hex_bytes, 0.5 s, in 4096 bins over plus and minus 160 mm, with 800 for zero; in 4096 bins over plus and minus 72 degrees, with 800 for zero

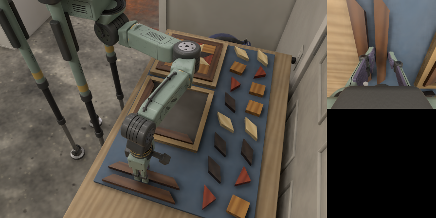R -66 835 387, 0 100 0, 31 0 95, 36. Base. Camera 878, 0 79 61, 100 0 0

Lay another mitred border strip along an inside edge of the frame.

7FE80080F800800800CB0800800800
